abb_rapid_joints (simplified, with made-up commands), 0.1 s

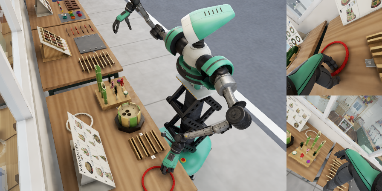R joints -3 71 63 110 83 -110 4, 324 -501 468, 0 0 -100, 100 0 0, 96, tips 15 -12 123, 21 106 124, 4 106 125, -13 107 122, -28 104 102. L joints 84 76 -124 109 21 -48 103, 427 391 17, 0 -1 -100, -87 -49 0, 28, tips 15 -25 124, 24 -68 126, 6 -68 125, -10 -40 66, -22 -39 60. Torso joints 298. Base. Camera 846 971 1241, -31 -67 -67, -91 42 0
T_ROB_R: MoveAbsJ [-3.3,71.5,62.6,109.9,82.9,-109.9,3.6], v10, fine, tool0;
T_ROB_R: g_MoveTo 96.0;
T_ROB_R: Set_thumb [15.0,-12.0,123.1];
T_ROB_R: Set_index [21.1,105.7,124.2];
T_ROB_R: Set_middle [4.0,106.3,125.3];
T_ROB_R: Set_ring [-12.5,106.7,121.6];
T_ROB_R: Set_little [-28.1,104.4,102.2];
T_ROB_L: MoveAbsJ [84.4,75.5,-123.6,109.1,21.3,-48.5,103.5], v10, fine, tool0;
T_ROB_L: g_MoveTo 28.1;
T_ROB_L: Set_thumb [15.3,-25.1,124.4];
T_ROB_L: Set_index [23.8,-68.1,125.8];
T_ROB_L: Set_middle [6.1,-68.2,125.5];
T_ROB_L: Set_ring [-9.7,-40.1,65.7];
T_ROB_L: Set_little [-21.5,-39.3,59.8];
Set_torso [298.0];
Set_base [0.0,0.0,0.0];

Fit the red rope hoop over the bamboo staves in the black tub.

T_ROB_R: MoveAbsJ [-3.3,71.5,62.5,109.9,83.0,-109.9,3.7], v10, fine, tool0;
T_ROB_L: MoveAbsJ [83.8,75.0,-123.5,108.4,21.0,-48.2,104.0], v30, fine, tool0;
T_ROB_L: Set_thumb [14.9,-24.7,124.5];
T_ROB_L: Set_index [23.8,-67.6,125.8];
T_ROB_L: Set_middle [6.1,-67.7,125.5];
T_ROB_L: Set_ring [-9.7,-40.2,65.8];
T_ROB_L: Set_little [-21.3,-39.3,59.8];
Set_base [0.0,-0.2,0.0];
